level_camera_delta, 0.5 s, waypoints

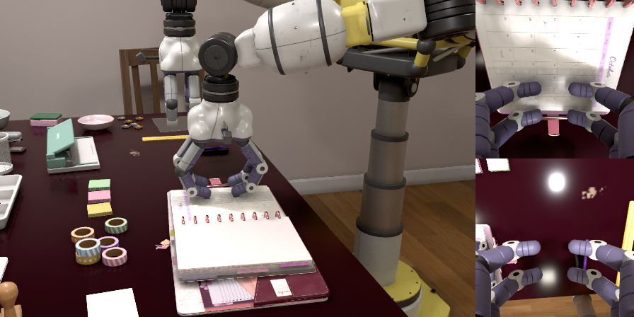R -149 397 1405, 0 100 0, -16 0 99, 49, tips 29 -37 210, 29 37 211, -29 37 211, -29 -37 211. L -38 507 1174, -1 100 5, -99 0 -16, 47, tips 29 36 210, 29 -36 210, -29 -37 210, -29 37 210. Camera 1267, 0 34 94, 100 -1 0

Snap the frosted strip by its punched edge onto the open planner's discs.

R500500500500500500501t500501500i500500500m500500500r500500500 L507502470500500500503t500501501i500499502m500500500r500500500
